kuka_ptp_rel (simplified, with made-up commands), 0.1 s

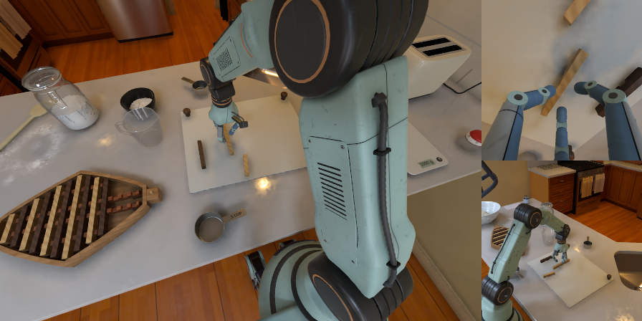R joints -13 24 100 -3 48 -74, 478 110 52, 1 -1 -100, 2 100 -1, 37, tips 0 -19 147, 26 15 146, -26 15 147. Torso joints 276. Base. Camera 37 190 596, 49 -15 -86, -30 -96 0

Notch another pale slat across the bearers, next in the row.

PTP_REL {A1 0.00, A2 0.49, A3 0.20, A4 -0.04, A5 -0.69, A6 0.05}
GRIP(36.9)
